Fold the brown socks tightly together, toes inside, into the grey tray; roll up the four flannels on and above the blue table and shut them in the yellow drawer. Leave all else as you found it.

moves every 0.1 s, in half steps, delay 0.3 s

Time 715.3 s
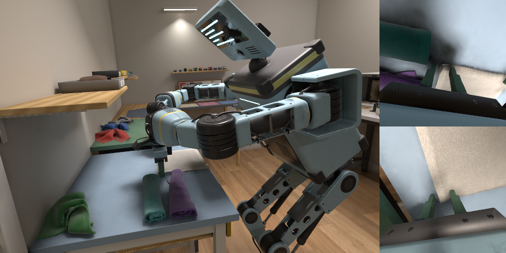C515 R456601505503599486520486403036e496535578 L466602450497599514480486597034e515543381

hold
R500504500500500500496 L500504502500500500496
R500504498
R501504496502500500495 L499502504500500500493
R501504496502500500492 L499502504
R500502498500500500492 L497504503498500500493
R500504498
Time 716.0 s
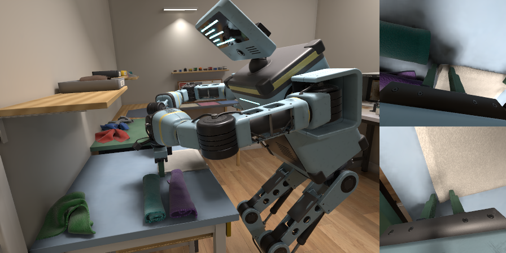C515 R456602505503599486520486403032e496536578 L466602450497599514480485597030e515543382

R500504500502500500497 L500502502500500500497
R500504498 L500504502500500500500
R500504498500500498494 L500504502498500500494
R500504498500500498500
R500504498502500500496 L498504502500500500497
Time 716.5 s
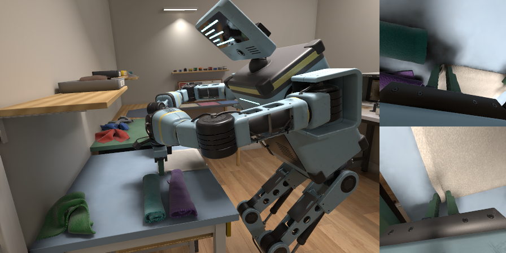C515 R457601504502599486520486403018e495536577 L466601452497599514480485597017e514543383

hold
R501504496500500500497 L500504502500500500497
hold
R501504496 L499504504498500500500
R501504494
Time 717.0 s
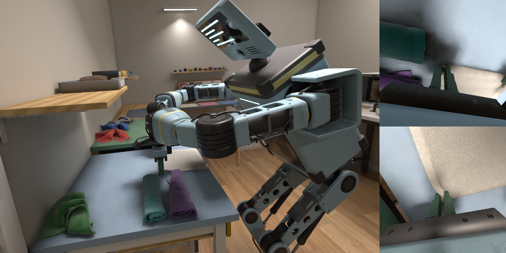C515 R457601503502599487520486403008e495536576 L465601453497599514480485597007e514543383

hold
L498504502500500500490
R500502498
L498504500
R500504498
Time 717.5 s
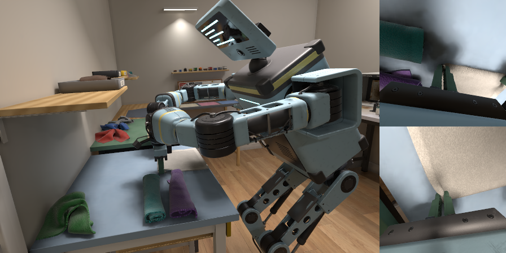C515 R457601502502599486520486403008e495536576 L465601453497599514480486597006e514543384

hold
hold
R500490498493500496500 L502492498506500501500
R502476498485500495500 L504478501514500503500
R504460499475500495500 L506464501523500505500
R506450501469500493500 L509454504533500507500
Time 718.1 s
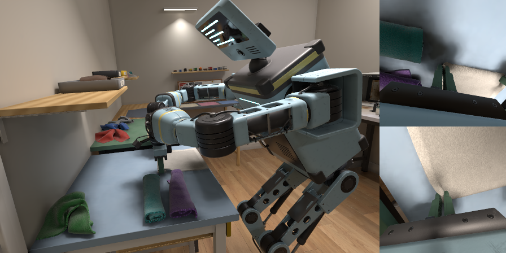C515 R457601502503599486520486403007e495536576 L465601453497599515480485597005e514543384

R508450502465500493500 L512452502535500507500
R510454500463498492500 L514454503538500506500
R510458500463500492500 L514456503538500506500
R508460502465502491500 L514458501536500506500
R508456502468506487500 L512456501534496503500
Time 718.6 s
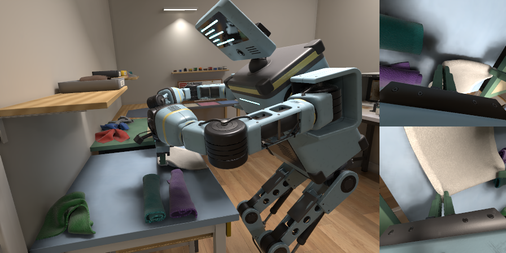C515 R458590502509591460518459411007e500536584 L468590454491591539481460590004e519545373

R508454500469508483500 L510454500535490497500e528516465
R508454500469510483500 L508454500536490495500e530516465
R508454500469510481500 L507452497536490495500
R508454500469510481500 L507456497536490495500
R506460499471512482500 L507460497536488495500
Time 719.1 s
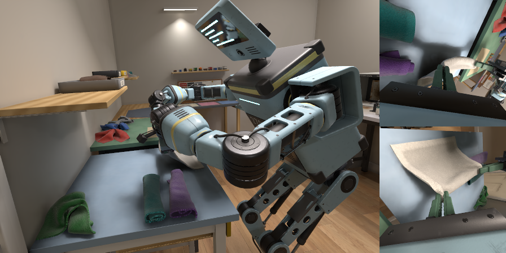C515 R461578502516573433508432427007e508538592 L471578454487574566478433570004e527550361

R507466497476512479500 L506468499533488491500
R509472498479510475500 L507472497530490484500
R509478498481510472490e507500506 L509476498529490480500
R509480498484510468500 L509480498527490477500
R509478496486510468500 L509480498525490477500
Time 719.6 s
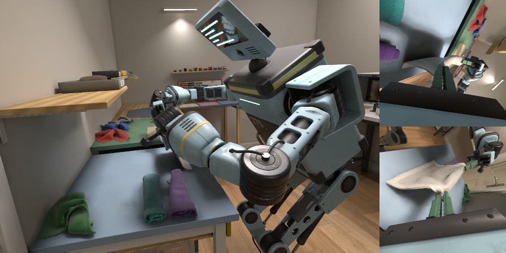C515 R463566502519550415486416447006e513540597 L473567454483550585467416543004e535557354

R509480498486510468500 L508482500525490477500
R509482498487510467500 L508482500525490477500e518516492
R509484498487510467500 L509484498526490475500e518516492
R507488497486510468500 L507486495526490475500e520520494
R507490497487510467500 L505490497526490475500e519524498
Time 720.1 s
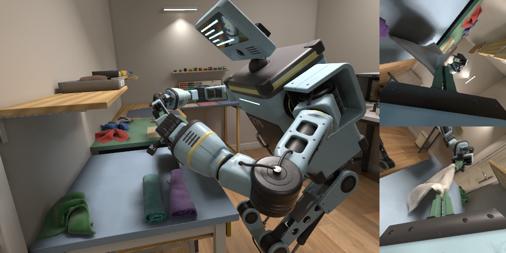C515 R465561502522531408457418462005e515541598 L475561453483532593446418518004e540562352

R504492499491510465500 L504494499522492474500e515516497
R504496499497508467500 L505496497516492471500
R502498498501506465500 L503498495513494468500
R503500497504506464500 L503500497511494466500
R503500497506506462500 L503502497510494463500
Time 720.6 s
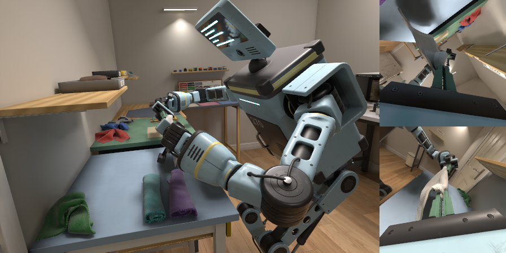C515 R467558501521514403428435475005e518542600 L477558452480515597425434495004e545567350

R502500498506504462500 L503500497508496463500
R502500498506504464500 L503500497507496465500
R503500497507504465500 L503500497509496465500e502488492
R503500495507504465500 L503500497509496465500
R503500495506504464500e498492500 L501500496507496465500
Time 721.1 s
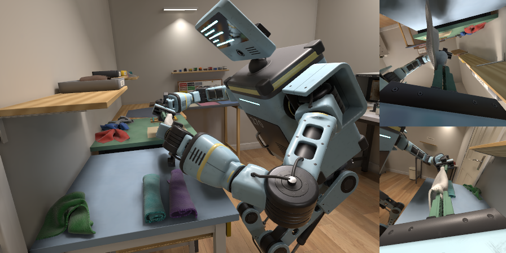C515 R467558501521512403411461476005e518542600 L478558451480513597409461487004e546566349

R501500496506506464500 L501500496507496465500
R501500496507506465500 L503500495509496465500
R501500494507504465500 L503500495509496465500
R501500494506504464500 L503500495509496465500
R503500497506504464500 L503500497507496465500
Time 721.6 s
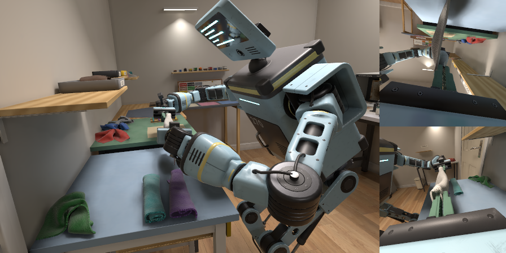C515 R468558499520511403402494479005e517541600 L478558450480512597402494481004e547563347

R503500497508504463500 L503500497507496465500e502482490
R503500497507504465500 L501500494507496465500
R503500495507504465500 L502500492507496465500
R503500495507504465500 L503500495507496465500
R501500494508504463500e498492500 L503500495507496465500
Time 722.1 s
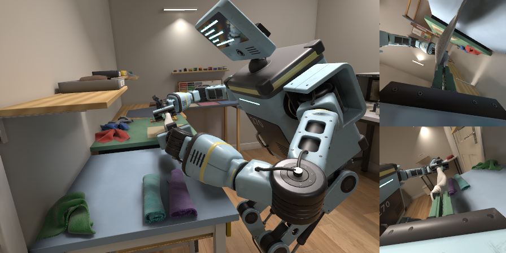C515 R469558498521511403406528483005e517540600 L479558449480511597406527478004e548561345

R501500494508504463500 L503500495507496465500
R504500493507504465500 L502498492508496463500
R504500493507504465500 L502500492508496463500e505498495
R503500495507504465500 L503500495507496465500e505502497
R503500495507504465500 L503500495507496465500
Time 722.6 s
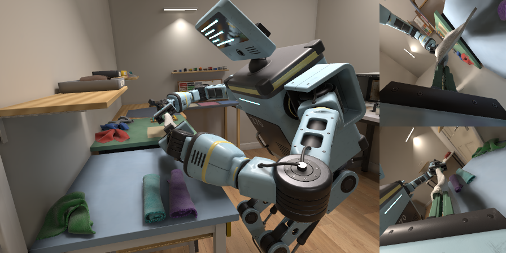C515 R469558496521510403420559489005e516539599 L480558447480511597422558478004e549558343

R501500494507506465500 L504500493507496465500e507502497
R502500492507504465500 L504500493507496465500e507504497
R504500493507504465500e495488497 L504500493507496465500e507504497
R504500493507504465500 L502500492507496465500e507502497
R501498494507504465500 L502500492507496465500e505500497
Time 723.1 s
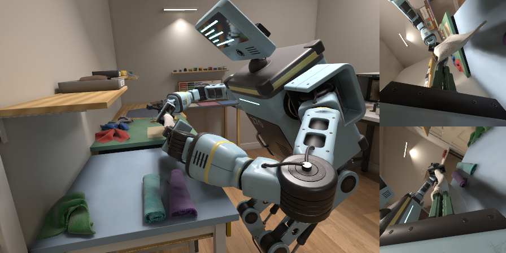C515 R470558495520510403443582497005e516538599 L480558445480511597447582480004e550558342

R501500494506504471500 L501500494506496471500
R501502496504502480500 L503500497504498480500
R500500498502502490500 L502500498502500490500
R500500500501500496500
hold
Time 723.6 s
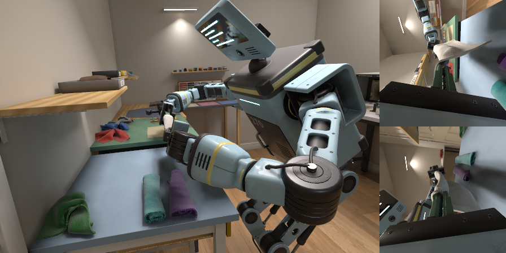C515 R471558493520510403470595504005e515536599 L481558444480511597474595484004e552558341

R500500500
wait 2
R500498500 L500500500504498493500
L500500500506498483500
R500496500502500502500 L500500498508498473500e502508502
R500496498501500504500 L500500498509498467500
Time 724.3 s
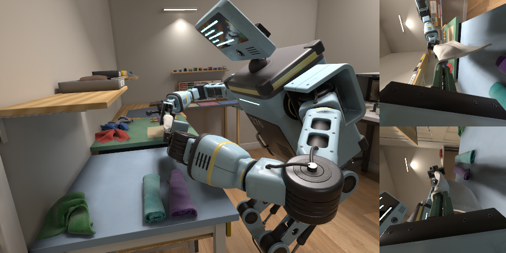C515 R471558493521510403473596505005e515536598 L481558443480511597477596484004e552558341

R500494498501500504500 L501502496510496463500e504508501
R501496496501500504500 L501502496510496463500
R501496496 L501502496509496465500e506510501
R503496495502500502500 L499502494509496465500e505514503
R503496495501500504500 L501504494510498463500e505514503
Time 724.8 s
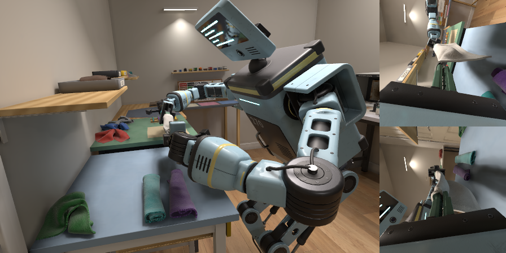C515 R471556492520512403470595505005e515535599 L481558443480509598505600492004e553559341

R501498494501500504500 L501502494509498465500
R501498494501500504500 L501502494509496465500e506506499
R501500494 L500502492509496465500
R502500492503500495500 L502502492508498463500e507504497
R502500492505502487500 L502502490508498463500e506506499
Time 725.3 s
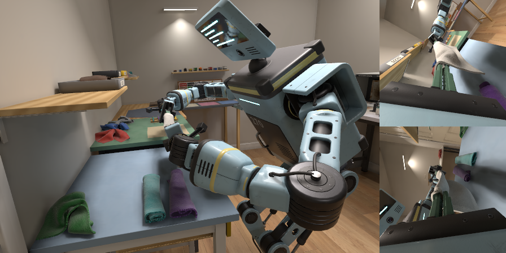C515 R471556491520513403466594506005e514535598 L482559442480507598534594500004e554561342

R502500490505504478500 L502504488507496465500e511506498
R502502488506506473500 L502504488507496465500e511500494
R505502487509506469500 L503502486507498465500e509500496
R505502485509504469500 L505504485508498463500e511504496
R504500482507504469500 L506504483508498463500
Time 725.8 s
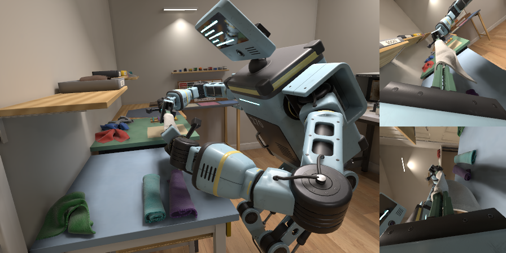C515 R472556489520514403474596509005e513534598 L482559439480507598563577508004e556563341

R504502482507504469500 L506504483508498463500e513502495
R505502485506504471500 L504502482507496465500e513506497
R505502485508506471500 L504504482507496465500e513508497
R503502484509506467500 L505504485507498465500e513506497
R503502484507506465500 L505504485507498465500e511502496
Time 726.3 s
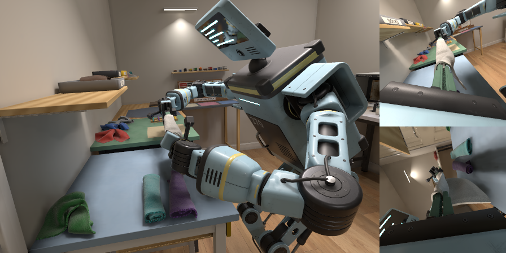C515 R473556484520515403503599516005e511532596 L483560435480507598585550514004e559563340

R503502484507506465500 L503506484507498465500e511502496
R505504485507506465500 L504504482507498467500e511502496
R505502485507506465500 L506502483507498467500e513500495
R506504483509506465500 L505504485507498467500e513502497
R504504482509506465500 L505504485507498467500e513504497
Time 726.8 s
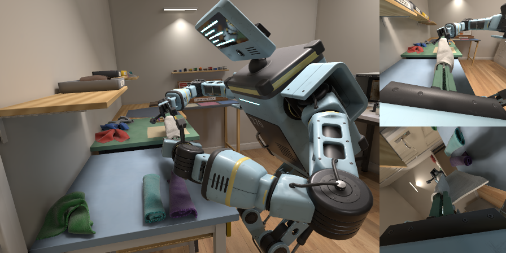C515 R474557480520516403533592522005e509531594 L484561431480507598596519519004e562564339

R503506484508506463500 L504506482507498467500e511500496
R505506485507506465500 L504506482507498467500e511502496
R505504485507506467500 L505504485507498467500e513504497
R503504486506506473500 L505504487505498475500
R502504490505504478500 L502502490504498480500
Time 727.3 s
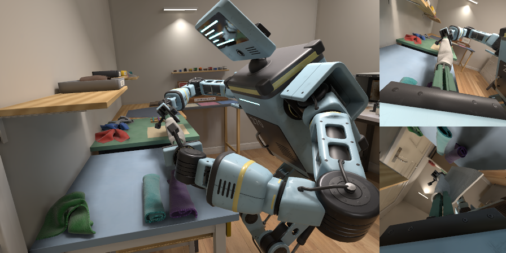C515 R476558475520517403563574526005e506528591 L486562426480507598597487521004e566565338

hold
R500500500501500496500
hold
hold
hold
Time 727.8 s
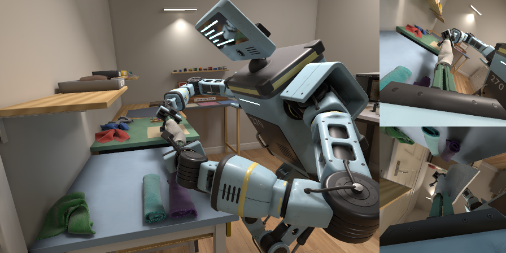C515 R476559472520517403578557526005e504527589 L487563423480507598592466521004e568565337

hold
hold
hold
hold
R501502494504502491500 L503502495502500492500
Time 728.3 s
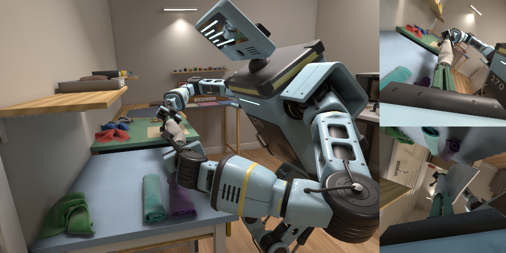C515 R476559473520517403578557526005e504527589 L486563423480507598592466521004e568565337

R504504489506504483500 L505504487503498484500
R506508483507506475500 L507508479503498478500e513498495
R507510479511506470500 L509508475503498474500e517502495
R507510477511508466500 L508508473504498470500e518498494
R507512475512508464500 L508510473504498470500
R507514475512508464500 L508510473504498470500
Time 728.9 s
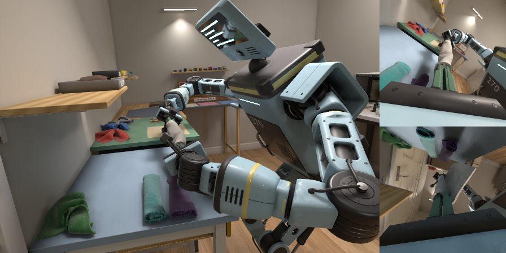C515 R477560470519518404585546526005e503526588 L487564421480507598588457521004e569564336

R507514475511508466500 L510512471504498470500
R507514475509508465500 L508512471504498470500
R508514473509508465500e481484472 L508512471502496470500e507490495
R506514473511508466500e482482470 L508512471502498472500e514484491
R506514473513510466500 L507512469503498474500e512482490
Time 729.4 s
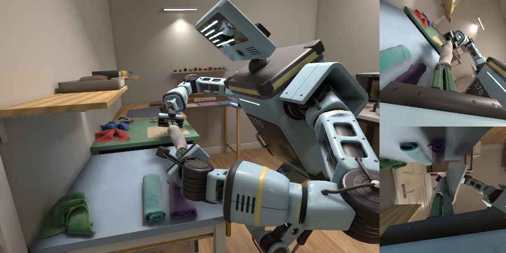C515 R479563463519522404596514523005e499523582 L490567413480509598572434521004e574562334

R506518471515510466500 L507514469503496474500
R506518471515510468500 L507514469501496476500
R505518468515512468500 L507516467501498476500
R505520468515512466500 L507516467501498476500
R505520468515512466500 L505516466501496476500
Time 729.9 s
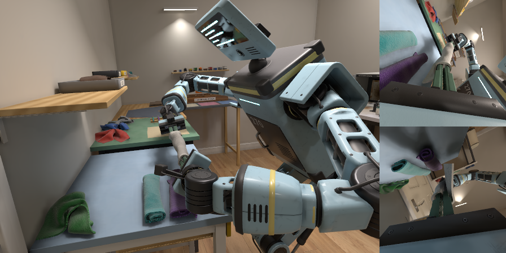C515 R481568455519528406597477513005e493518572 L492571404479512597550416521004e578558331

R505520468515512468500 L505516466501496476500
R505520466515512468500 L505518466501496476500
R505520466515512468500 L505518466501498478500
R506518473512510474500 L504514472500498480500
R504514480508506481500 L502510480499498485500
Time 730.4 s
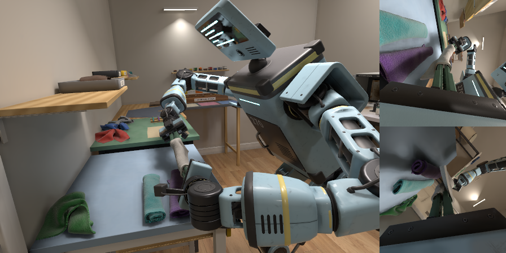C515 R483574446518535408586448497005e489515561 L494575395480515597529407521004e581555330

R502506492504504489500 L502506490
R500502498 L501502496500500498500
R500500500500500500500
hold
hold
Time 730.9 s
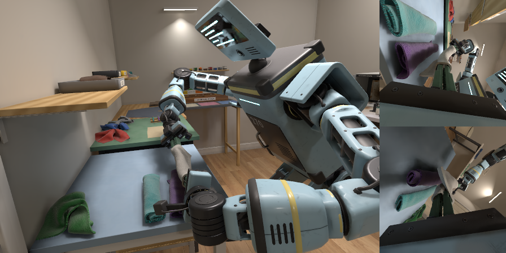C515 R484577440519539410575435487005e487514554 L494578390480518596517404521004e581555330

hold
hold
L500502500
R498506500502500500500 L498506500500500498500
R496512501503498503500 L498510500499498496500
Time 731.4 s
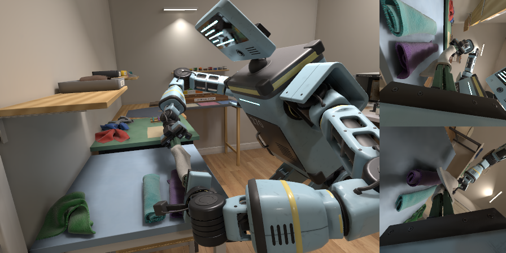C515 R484577440519539410575435487005e487514554 L494578390480517596517404521004e581555330

R496518501505498505500 L498518500499498496500
R498524502507498508500 L498522500499500496500
R500528502507498506500 L498524500499500494500
R502526502507498506500 L502524500499498494500
R508522502507500504500 L508522502499498494500
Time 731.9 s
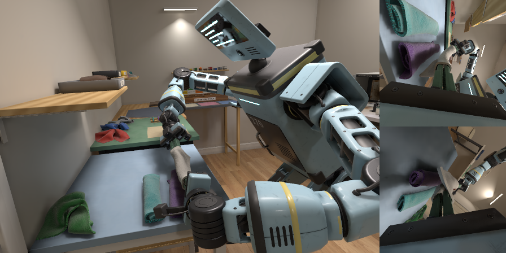C515 R483580440519542411577438487005e487514552 L494581390480518596515403521004e580556331

R516518503508500502500 L516518501
R520518504508500502500 L520518502497500495500
R518516504506500501500 L520516504497500495500
R519516506506502499500 L520516504499500496500
R519516506507504497500 L520516504499498496500
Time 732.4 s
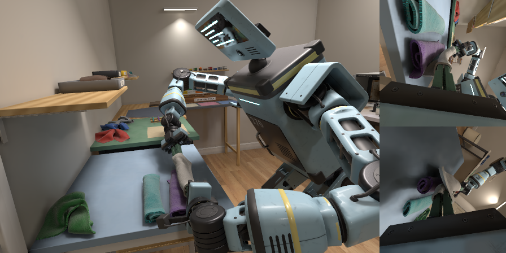C515 R485586441518548414579441484005e486514550 L496586390480519596511403522004e581557331

R520516504507504497500 L520514504497498495500
R520514504507502497500 L520514502497500495500
R520514504507502497500 L520514502497500495500
R522514505507504495500 L522514503
R522514505508506493500 L522512505499500496500
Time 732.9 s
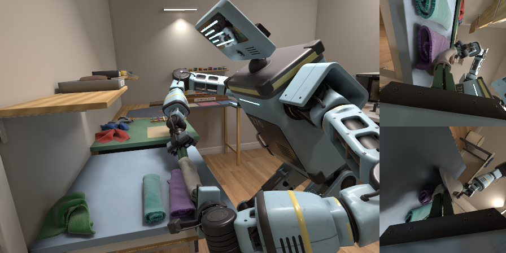C515 R490590442517552416578442479005e486515550 L501591391480522595507403524004e585555330

R521514507506506491500 L522510505501500494500
R521512507506506491500 L522510503501498496500
R520512504508506491500 L522510505501498496500
R518508504506506493500 L518508504
R512506502505504497500 L512506501
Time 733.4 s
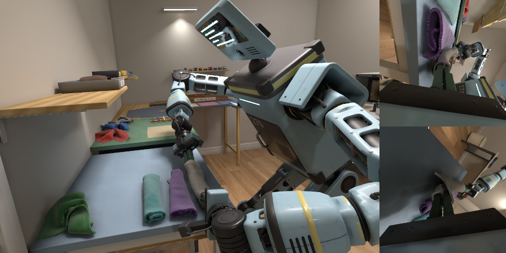C515 R496594443517556419575439473005e486517550 L507594392481524595504403525004e589554329

R506504501502502498500 L508504502
hold
hold
hold
hold
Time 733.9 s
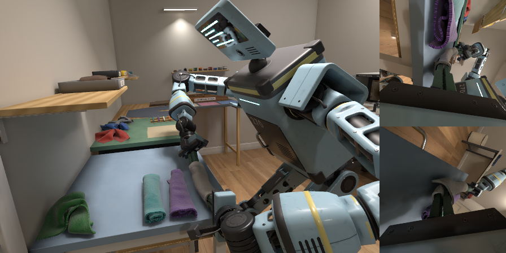C515 R500596444516559421571437468005e485518550 L511596393480524595502403525004e592552329

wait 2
L500500500500500498507
hold
L500500498500500500510
L500500498500500500504
L500500500500500500496
L500500500500500500504
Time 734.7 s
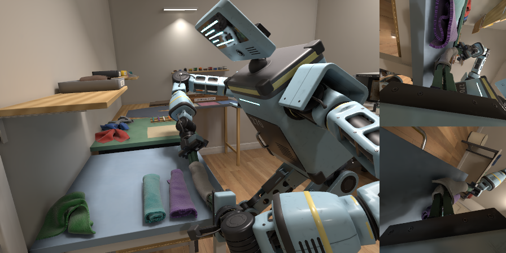C515 R500596444516559421570437468005e485518550 L511596393480524595501403525012e592552329

hold
hold
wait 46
L500498498500500500503
L501498496
L502498490
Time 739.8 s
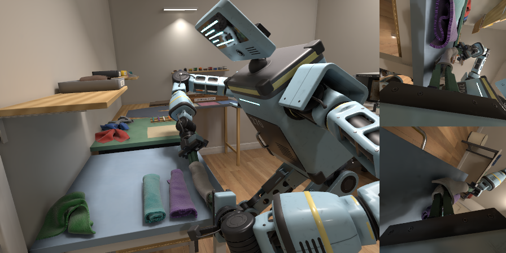C515 R500596444516559421570437468005e485518550 L511596393480524595501403525012e592552329

L503498484
L504498480
L505496478
L505496478
L505496478
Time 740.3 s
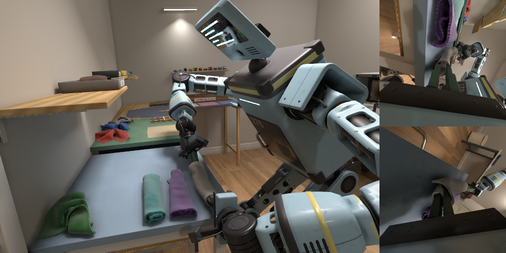C515 R500596444516559421570437468005e485518550 L511595391480524595501403525015e592551328

L504496482
L503496486
L502498490
hold
L500500500
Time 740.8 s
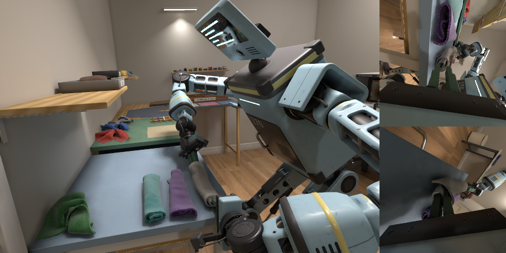C515 R500596444516559421570437468005e485518550 L513594385480524595501403525015e594550328

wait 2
R500500500500502498506
hold
R500500500500500500510
R500500500500498500503
R500498502500500500494
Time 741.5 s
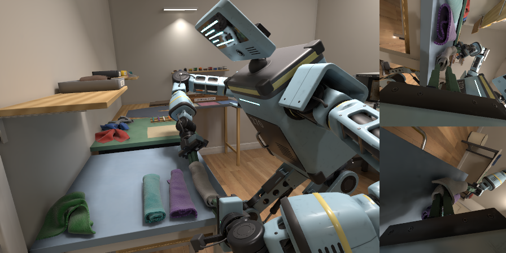C515 R500596444516559421570437467005e485518550 L513594384480524595501403525015e594549328

hold
R500500500500500500503
hold
R500500502
R499498506
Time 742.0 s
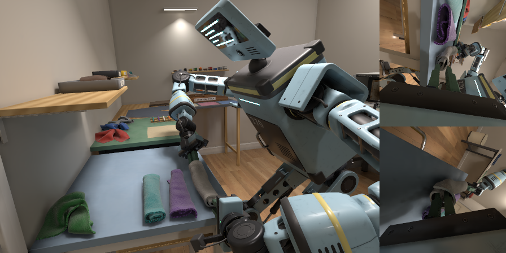C515 R500596444516559421570436467009e485518551 L513594384480524595501403525015e594549328

R498498510
R497496516
R498496518500500500503
R498494520
R496494520
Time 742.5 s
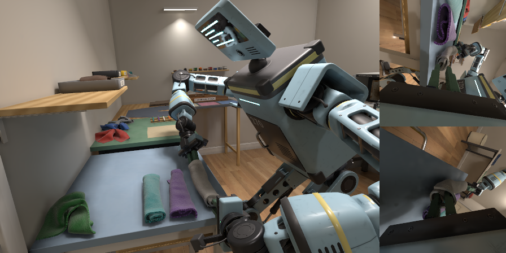C515 R500596445517559421570436467011e486517551 L513594384480524595501403525015e594549328

R496492518500500500497
R497492516
R497490516
R497490516
R498492512
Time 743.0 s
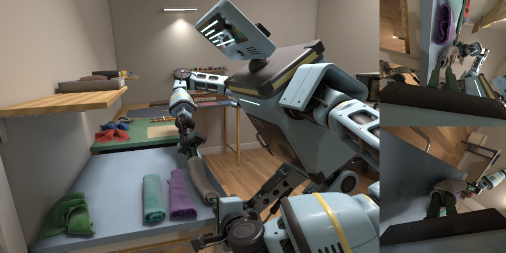C515 R499594451516559421570436467012e488513556 L513594384480524595501403525015e594549328

R499494506
R500498502500500500503
hold
R500500500500500500497
R500500500
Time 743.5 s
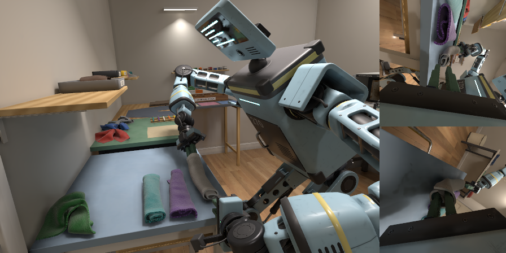C515 R498592454516559421570436467013e489510558 L513594384480524595501403525015e594549328

hold
hold
R501502496 L501494496496500501500
R502504492500500500497 L501486494490500500497
R502506488 L504480493482502500500
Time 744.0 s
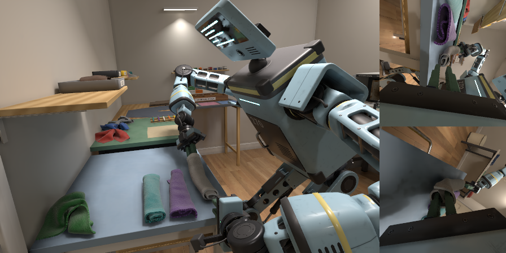C515 R498592454516559421570436467012e489510558 L513594384480524595501403525015e594549328

R504508482 L503476495477502501500
R505508478 L500476500475502501500
R507508479 L498480508476502499500
R503504486 L498488510482502500500
R501504494500500500505 L498496510490502500503
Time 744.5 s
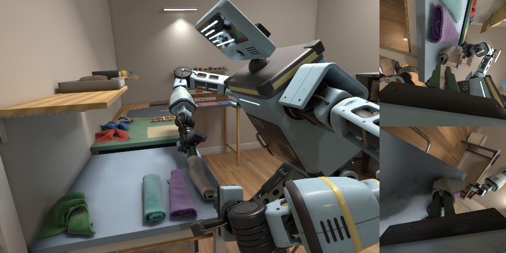C515 R499593451516559421570436467008e488513556 L513590383481537591502408538012e596544327

R501502496 L498498510
R501500496 L498498512498500500496e492488498
R501500496500500500496 L498498512496500499500e488480498
R499500496 L498496510496500501500e493476496
R501502496 L500498510496500501500e490482498
